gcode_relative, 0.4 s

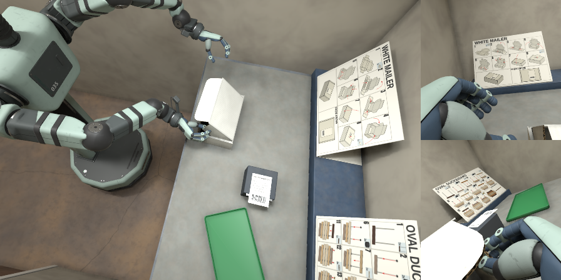R 668 18 925, 91 37 -16, 38 -93 1, 1, tips 13 36 104, 19 48 105, 3 51 103, -10 54 101. L 637 295 1026, 51 -54 -67, -85 -45 -28, 43, tips 12 -12 105, 18 -67 105, 3 -67 105, -10 -68 102. Base. Camera 736 -357 1744, -5 38 -92, 96 26 5

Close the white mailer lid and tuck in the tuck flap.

T1 G91 G1 X0.0 Y0.0 Z0.0 A0.0 B0.0 C0.0 S0.0
T2 G91 G1 X4.4 Y-21.8 Z20.7 A11.4 B5.6 C-9.2 S49.2
T2 M100 (thumb) -0.1 2.8 0.0
T2 M100 (index) 0.0 -1.9 0.0
T2 M100 (middle) 0.0 -2.8 0.0
T2 M100 (ring) 0.0 -2.5 0.0
